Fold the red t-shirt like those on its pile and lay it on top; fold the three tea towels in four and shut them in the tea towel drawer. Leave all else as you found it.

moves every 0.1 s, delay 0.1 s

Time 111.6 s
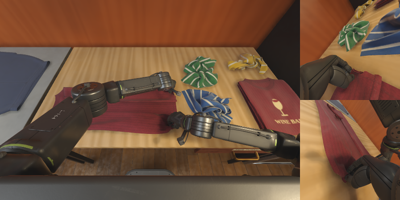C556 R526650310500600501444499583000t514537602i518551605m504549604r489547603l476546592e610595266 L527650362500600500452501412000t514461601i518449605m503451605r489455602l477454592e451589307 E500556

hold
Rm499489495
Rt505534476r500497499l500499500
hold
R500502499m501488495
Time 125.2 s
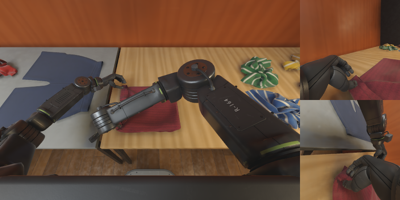C556 R462641310529596499446517583020t512523605i518555605m503556605r489556602l477558592e532571310 L461640366572570500466534412020t512477605i518445605m503444605r489444602l477443592e400601278 E500556

hold
Rt500499500
R500498499 L500497499
R499495499501500501500t500499500i500501500m500501500r500501500l500501500 L497495499t501501500i500499500m500499500r500499500l500499500
R498491498501500502500t500499500 L494492499
R497487498501500504500t500497500i500502500m500502500r500502500l500503500 L491489499t500503500i500498500m500497500r501498500l500497500
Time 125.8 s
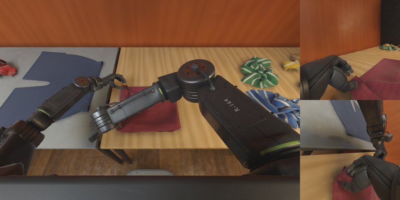C556 R461641310529596500446517583024t512521605i518558605m503558605r489558602l477560592e531571310 L460639366572570500466534412024t512479605i518442606m503442605r489442603l477440592e399601278 E500556

R497483498500500505500t500498500i500502500 L488486500t500502500m500498500
R498480498500500506500t500497500i500503500m500503500r500503500l500503500 L488483500500500501500t500503500i500497500m500497500r500497500l500497500
R499479498500500507500 L491481499500501502500
R501479499500499507500t500497500i500502500m500503500r500502500l500502500 L495480499500501507500t500503500i500497500m500498500r500497500l500498500
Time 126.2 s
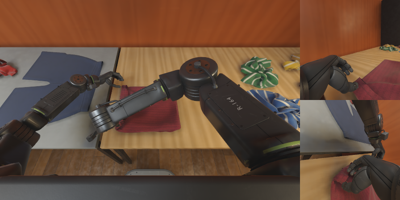C556 R460636309525597500445514583029t512519604i518560605m503560606r489561602l477563592e533570310 L457636367572570500466534412029t513481605i518440606m503440605r490439603l477437592e397599277 E500556

R504479499500498506500 L499479499501502512500t500502500
R508479500500498506500i500502500r500502500l500502500 L502478500501502517500t500502500i500498500m500498500l500498500
R512480500500498505500 L504478500501503520500
R516480501500498505500t501498500i500502500m500501500r500502500l500502500e523481506 L505478501501503521500t500502500i500499500m500498500r500498500l500498500
